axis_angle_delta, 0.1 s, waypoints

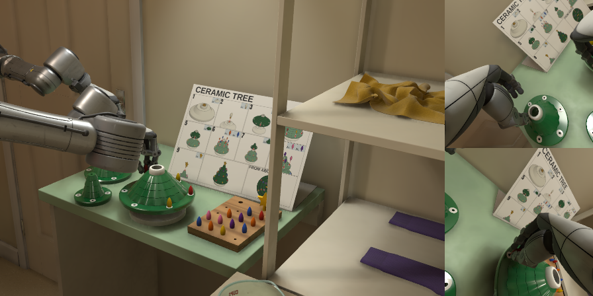R 649 -57 96, 10 -20 -97, 99 6 9, 4, tips 17 40 134, 26 59 136, 6 61 135, -11 46 62. L 626 148 151, 0 0 -100, -100 -1 0, 43, tips 14 -21 134, 26 -80 136, 7 -80 135, -11 -43 71. Base. Camera 86 -1229 655, 54 76 -36, 82 -57 2

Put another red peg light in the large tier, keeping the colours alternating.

right position: 0.0 -0.1 -0.1; gripper: 0.0; thumb: -0.2 0.7 -0.3; index: -0.1 -0.5 -0.2; middle: 0.1 -0.3 -0.1; ring: 0.0 0.0 0.0
left position: 0.0 0.0 0.0; gripper: 4.3; thumb: 0.0 0.0 0.0; index: 0.0 -0.1 -0.1; middle: 0.0 0.0 0.0; ring: 0.0 0.0 0.0
base: 0.0 0.0 0.0
